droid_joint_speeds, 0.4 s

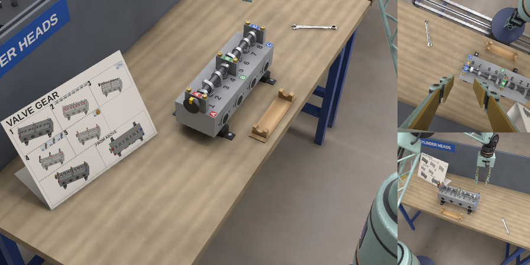R joints 28 32 84 0 64 138, 762 -390 318, 0 0 -100, -24 97 0, 60. Torso joints 120. Camera 59 1106 1438, 35 -58 -74, -86 -51 0

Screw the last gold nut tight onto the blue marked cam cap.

[0.00, -0.01, -0.01, 0.00, 0.02, 0.00, 0.66, 0.000]
